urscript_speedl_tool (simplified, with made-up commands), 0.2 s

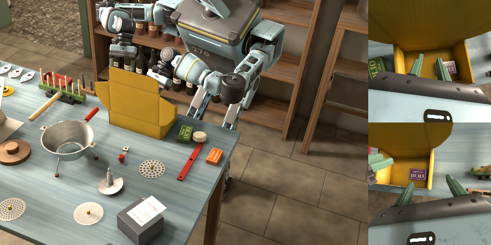R -226 1085 1645, -6 82 -57, -99 1 12, 79. L -97 1128 1512, -42 77 -48, -75 0 66, 33. Base. Camera 1265, 3 64 77, 100 -5 0

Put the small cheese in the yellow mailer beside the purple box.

right: speedl(in_tool([0.000, 0.000, 0.000, 0.00, 0.00, 0.00]), a=5)
right: rq_move(71)
left: speedl(in_tool([-0.094, -0.175, -0.124, -0.58, -0.04, 0.71]), a=5)
left: rq_move(153)
set_base([0.000, 0.000, 0.00])
